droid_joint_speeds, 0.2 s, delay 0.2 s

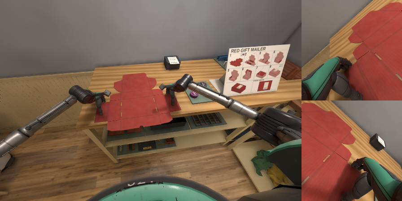R joints 45 43 -57 87 36 -59 42, 558 -214 17, -6 -1 -100, 100 2 -6, 91, tips 15 -6 124, 21 100 125, 4 101 125, -12 100 122, -28 99 104. L joints 41 43 -54 91 33 -62 44, 546 214 18, -6 0 -100, -100 -2 6, 91, tips 15 6 124, 21 -100 125, 4 -100 125, -12 -100 122, -28 -99 104. Torso joints 370. Base. Head -9 47. Camera 88 -12 547, 66 -10 -75, -15 -99 0

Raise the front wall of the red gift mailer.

[-0.12, 0.20, -0.02, 0.35, -0.04, -0.04, 0.17, 0.07, 0.000, 0.000, 0.000, 0.000, 0.000, 0.000, 0.000, 0.000, 0.000, 0.000, 0.000, 0.000, 0.000, 0.000, 0.000, -0.11, 0.27, -0.09, 0.40, -0.08, -0.03, 0.29, 0.08, 0.000, 0.000, 0.000, 0.000, 0.000, 0.000, 0.000, 0.005, 0.002, 0.000, 0.000, 0.000, 0.000, 0.000, 0.000, -0.003, 0.000, 0.000, 0.00, 0.00, 0.00]
